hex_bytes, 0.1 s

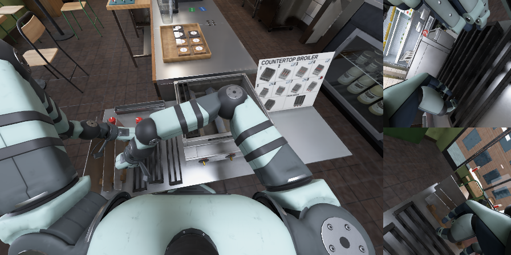R -233 521 118, 0 100 8, -98 2 -17, 5, tips 13 26 105, 13 51 105, 5 37 62, -8 34 55. L -261 560 250, -3 98 20, -99 1 -17, 4, tips 13 -27 104, 13 -52 105, 5 -36 62, -8 -34 55. Base. Head 0 60. Camera 1388, 0 87 49, 100 0 0

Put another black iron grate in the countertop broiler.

82082A8DB8017F3800EE880080080080080080080080080080080080082A81485D7F6802803F1E800800800800800800800800800800800800800800800800800
